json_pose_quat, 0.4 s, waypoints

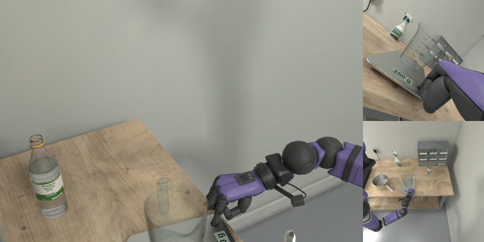R 420 -55 27, 47 9 -88, 86 17 48, 0, tips 22 45 80, 18 50 119, 6 36 87, -8 31 78, -19 32 71. Base. Camera 538 597 739, -6 -83 -56, -100 8 -2
{"arm": {"position": [0.420, -0.055, 0.027], "rotation": [0.159, 0.616, 0.747, 0.192], "gripper": 0.000, "thumb": [0.022, 0.045, 0.080], "index": [0.018, 0.050, 0.119], "middle": [0.006, 0.036, 0.087], "ring": [-0.008, 0.031, 0.078], "little": [-0.019, 0.032, 0.071]}, "base": [0.000, 0.000, 0.000]}

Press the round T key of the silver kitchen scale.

{"arm": {"position": [0.420, -0.057, 0.035], "rotation": [0.158, 0.617, 0.747, 0.191], "thumb": [0.021, 0.045, 0.080], "little": [-0.020, 0.032, 0.071]}}
